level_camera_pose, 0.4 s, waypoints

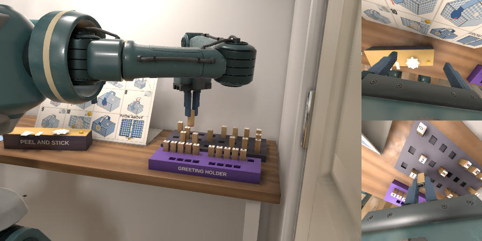R 40 234 970, 0 100 0, 86 0 51, 15. L -321 205 988, 0 100 -1, 97 0 -24, 110. Base. Camera 353, 1 26 97, 100 -3 0
R510558492500600500586500551015 L420551497500600499597500476110 B500500500

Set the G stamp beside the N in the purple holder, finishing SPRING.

R523559478501600501597500474000
